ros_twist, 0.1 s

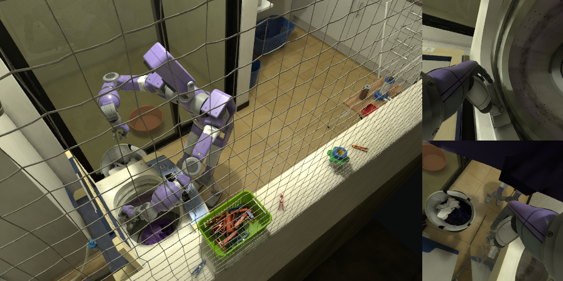R 399 -282 969, 51 -17 -84, -77 34 -53, 9, tips 15 30 124, 16 65 125, 7 43 74, -10 40 66. L 713 57 843, 61 -20 -77, 31 95 0, 42, tips 16 -8 124, 15 -86 126, 6 -44 74, -10 -40 66. Base. Camera 933 803 2300, -49 -38 -79, -59 81 -2

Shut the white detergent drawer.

right_twist: {linear: {x: 0.000, y: 0.000, z: 0.000}, angular: {x: 0.00, y: 0.00, z: 0.00}}
right_gripper: {position: 0.009}
right_thumb: {thumb_x: 0.000, thumb_y: 0.000, thumb_z: 0.000}
right_index: {index_x: 0.000, index_y: 0.000, index_z: 0.000}
right_middle: {middle_x: 0.000, middle_y: 0.000, middle_z: 0.000}
right_ring: {ring_x: 0.000, ring_y: 0.000, ring_z: 0.000}
left_twist: {linear: {x: 0.015, y: -0.006, z: 0.006}, angular: {x: 0.00, y: 0.00, z: 0.00}}
left_gripper: {position: 0.042}
left_thumb: {thumb_x: 0.000, thumb_y: 0.000, thumb_z: 0.000}
left_index: {index_x: 0.000, index_y: 0.000, index_z: 0.000}
left_middle: {middle_x: 0.000, middle_y: 0.000, middle_z: 0.000}
left_ring: {ring_x: 0.000, ring_y: 0.000, ring_z: 0.000}
cmd_vel: {linear: {x: 0.000, y: 0.000}, angular: {z: 0.00}}
